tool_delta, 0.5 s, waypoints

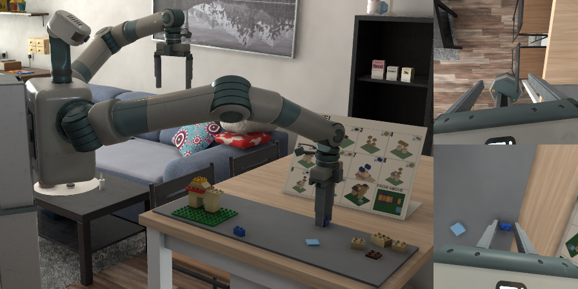R 319 630 1532, 0 100 0, 58 0 81, 46. L -164 343 2156, 0 100 0, 86 0 -51, 128. Base. Camera 1546, 0 26 97, 100 -1 0

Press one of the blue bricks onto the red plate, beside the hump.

R500500500500500500458 L500500500500501501500 B500501500
